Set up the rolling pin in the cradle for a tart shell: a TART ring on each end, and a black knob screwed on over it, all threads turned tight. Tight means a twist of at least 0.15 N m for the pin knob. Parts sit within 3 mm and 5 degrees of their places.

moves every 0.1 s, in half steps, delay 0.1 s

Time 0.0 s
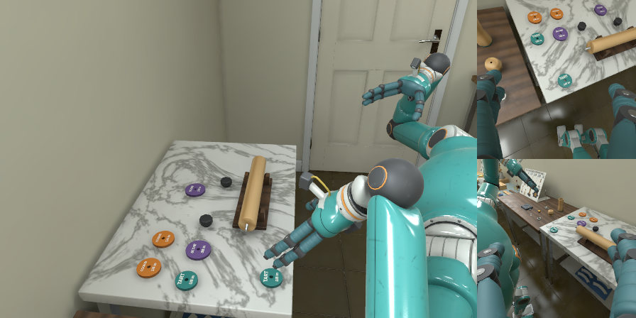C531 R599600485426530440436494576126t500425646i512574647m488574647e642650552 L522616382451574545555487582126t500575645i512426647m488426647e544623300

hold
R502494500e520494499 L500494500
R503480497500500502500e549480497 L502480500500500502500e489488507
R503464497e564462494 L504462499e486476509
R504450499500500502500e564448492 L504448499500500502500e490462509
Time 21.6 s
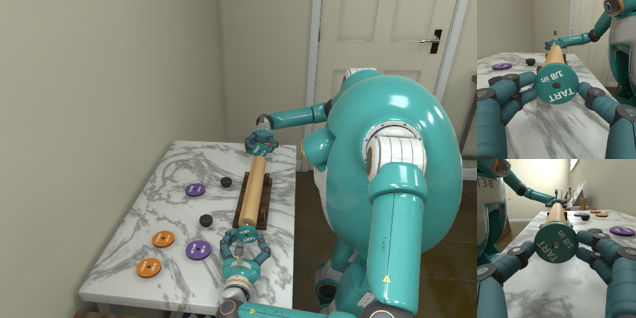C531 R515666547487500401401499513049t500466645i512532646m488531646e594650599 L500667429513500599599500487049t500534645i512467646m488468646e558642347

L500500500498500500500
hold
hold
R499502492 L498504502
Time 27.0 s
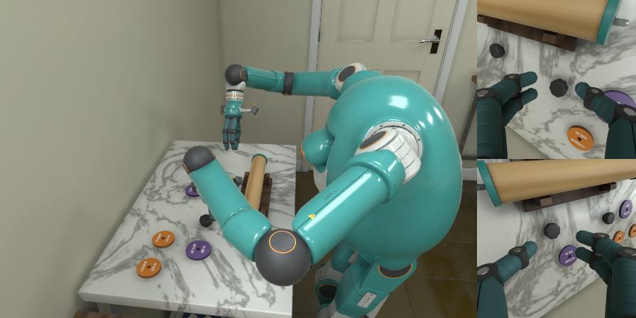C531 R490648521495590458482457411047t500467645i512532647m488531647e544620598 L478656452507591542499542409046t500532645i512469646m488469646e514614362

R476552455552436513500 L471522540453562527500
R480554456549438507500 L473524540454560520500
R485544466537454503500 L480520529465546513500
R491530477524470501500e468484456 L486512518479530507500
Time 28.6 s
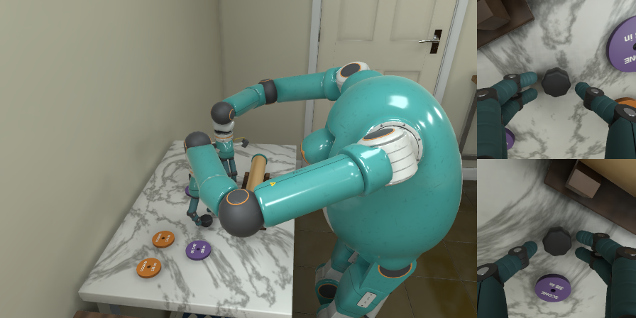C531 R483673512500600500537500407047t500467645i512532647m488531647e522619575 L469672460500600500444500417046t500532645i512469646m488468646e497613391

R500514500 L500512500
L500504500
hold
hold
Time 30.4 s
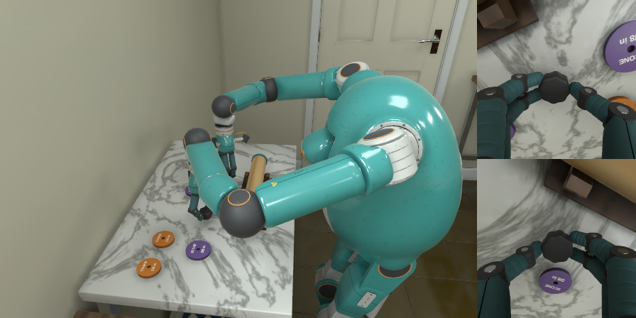C531 R484666513499600494531495405029t500476645i512523646m488522646e524618578 L469666459501600505450505413030t500523645i512477646m488476646e498611388

R525420547450562491500 L518436465545440476500
R529432553446564485500 L519446463546438470500
R536446554443564481500 L523458461548438463500
R542462557442562474500 L525472458547440457500
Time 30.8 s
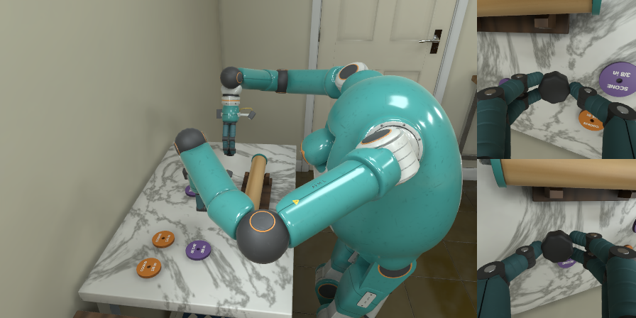C531 R489649522495592462487462408029t500476645i512523646m488522646e540617596 L473652453507593537492538408030t500523645i512477646m488476646e508611369

R546476558443558467500 L527482458546446453500
R550492560442552461500 L529494460543452448500
R552506560442546459500 L531506460541456444500
R552522556441542453500 L533520457542460440500
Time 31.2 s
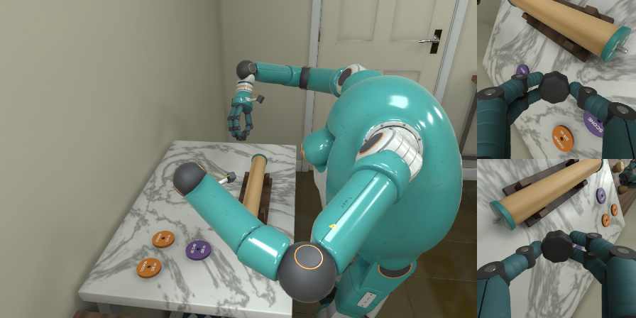C531 R499642533489571430442439447029t500476645i512523646m488522646e567620610 L479647445513570570544559432030t500523645i512477646m488476646e525615353

R549538546441538449500e603538504 L535530457542464436500
R541556533438532446500e579556489 L539544456541470432500
R533568522438526444500 L541552456541478432500
R532582516440518442500 L541564456539484432500
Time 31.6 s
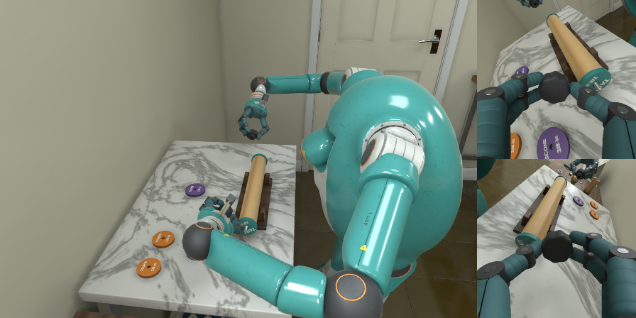C531 R509648543485539409412453494029t500476645i512523646m488522646e590628611 L487653436516539591584544467030t500523645i512477646m488476646e541623345

R532586514442512445500e530592454 L539566458538488434500
R525570509456506458500e520580453 L532554469529494448500
R519550504472502471500e511558462 L523538479520498465500
R508524503486500486500e503530479 L511518490508500485500
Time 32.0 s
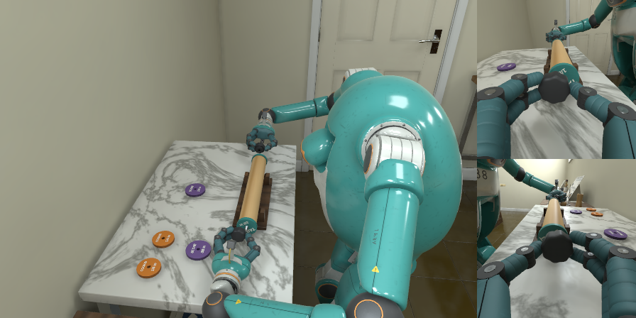C531 R515664546484505401402493516029t500476645i512523646m488522646e597646602 L495665428516505599598507484030t500523645i512477646m488476646e551636346

L504508497
L500498500500502500500
hold
hold
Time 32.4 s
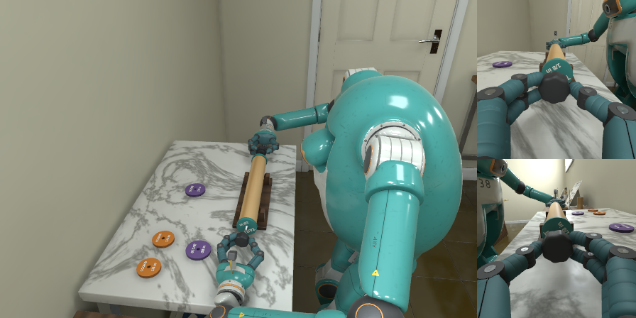C531 R517667546484500401401500516029t500476645i512523646m488522646e598650600 L497667426516500599599500484030t500523645i512477646m488476646e552638346

R499502492500498500500 L505504507500498500500
R496504482 L508506515500496500500
R495506476500498500500 L511504521
R497504474 L509502523500498500500
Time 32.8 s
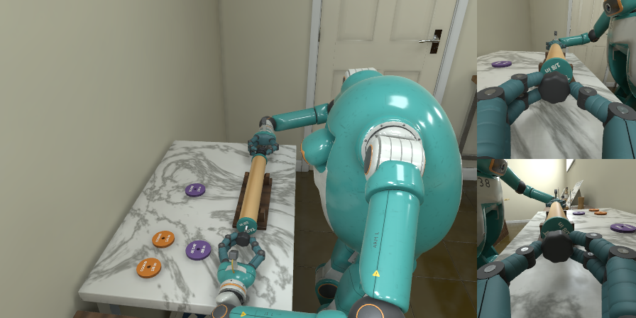C531 R516668544484500401401500516029t500476645i512523646m488522646e597650599 L498668428515500599599500485030t500523645i512477646m488476646e553638346

R497502476500498500500 L507502521
R496500482 L502502518
R496500488 L502500514
R499500492 L501500508
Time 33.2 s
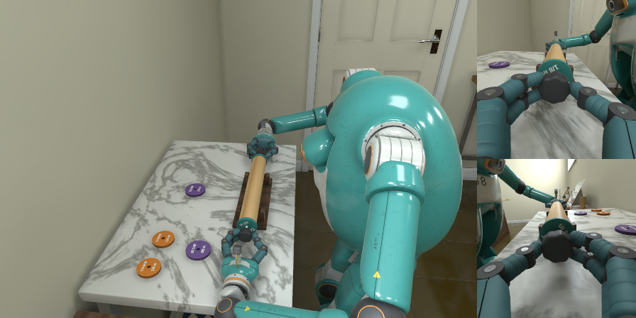C531 R515668539486500401401500514029t500476645i512523646m488522646e596652598 L499668432514500599599500486030t500523645i512477646m488476646e553639347

L501500504
hold
hold
hold
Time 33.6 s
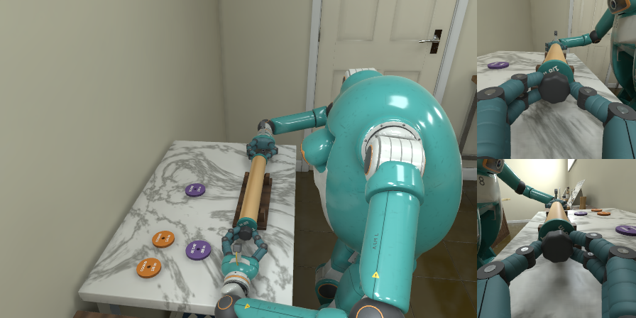C531 R515668538486500401401500514029t500476645i512523646m488522646e596652598 L499668433514500599599500486030t500523645i512477646m488476646e553640347

R499500496i500489497m500492498 L501500504
R499500492 L501500508
R499500490 L501500508
R499500492500500498500 L501498506e504506503
R499500496499500492500 L501500504501498508500
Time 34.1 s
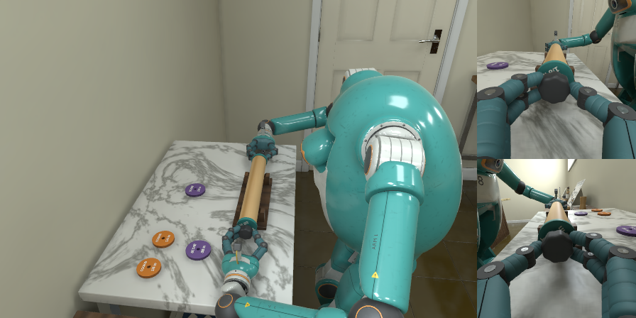C531 R515668537486500401401500514029t500477645i512523646m488522646e596653597 L499668435514500599599500486030t500523645i512477646m488476646e553640347

R500500498498500482500 L501500504503498520500
R500500498495500462500 L501502504506500546500
R500500498493500445500 L500502502509500569500
R500502498489500437500e497492506 L498502502511500581500
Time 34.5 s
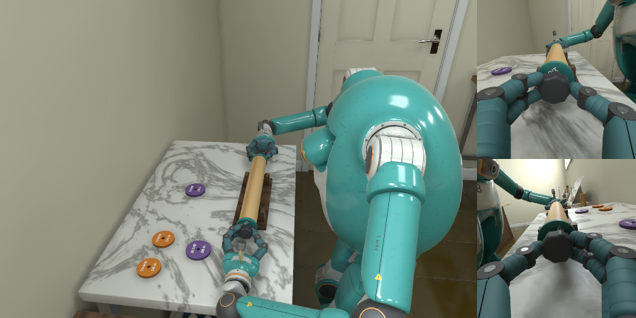C531 R515668537485500401402514514029t500477645i512523646m488522646e595651598 L499668435514500599598517487030t500523645i512477646m488476646e555642348

R500502498490500439500e498502500 L498502502511500579500
R500502498495500460500 L498502502509500549500
hold
L498500502501500504500
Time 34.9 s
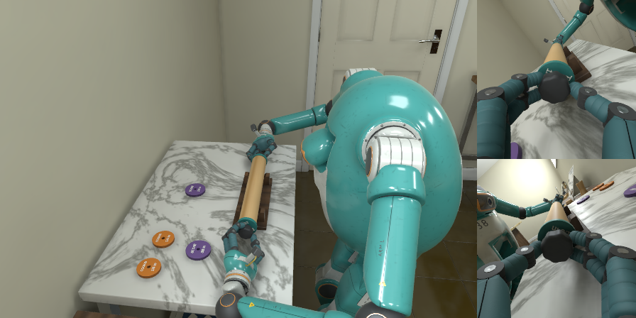C531 R515668537485500401415551513029t500477645i512523646m488522646e595650600 L499669435514500599577562489030t500523645i512477646m488476646e557647351

hold
hold
R500502498500500498500t500511497i500491498m500493499 L500500502500500502500t500490497i500508497m500507498
R500502498499500496500t500504499i500496499m500497500 L500500502501500504500t500496499i500504499m500503499
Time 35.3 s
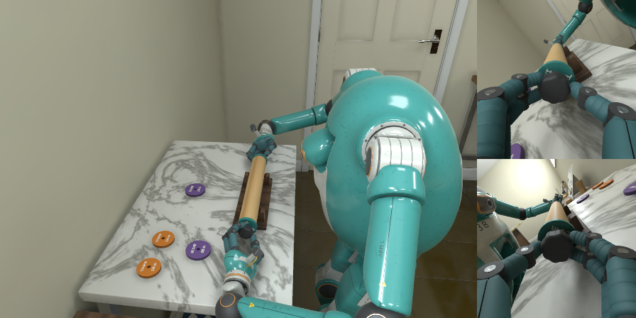C531 R515668537485500401416552513029t500477645i512523646m488522646e595650600 L499669435514500599576564489030t500523645i512477646m488476646e557648351

R502502498499500494500t500499500i500501500m500501500 L498498502501500506500t500501500i500499500m500499500
R502502498500498502500t500498500i500502500m500502500 L498496502500500498500t500502500i500498500m500498500
R502502498506498542500t500497500i500503500m500503500 L498496502494500456500t500502500i500497500m500497500
R502500498511500585500t500496500i500503500m500504500 L498498502488502413500t500503500i500496500m500496500e484472486
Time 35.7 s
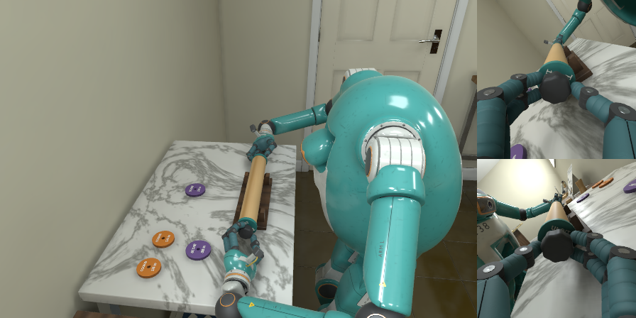C531 R515668537486500401416553512032t500475645i512525647m488523646e595650600 L499668435514500599575565489033t500526645i512476646m488475646e557648351

R502500500516502607500t500497500i500502500 L498500502484502395500
R500500500516502607500t500501500i500499500m500500499 L500500502484502393500t500500499i500499500m500501500
R500500500514500587500i500499500m500500499 L500500500488502413500t500499500m500501500e470448484
R500500500509500563500t500501500m500501500 L500502500491500437500e468450486
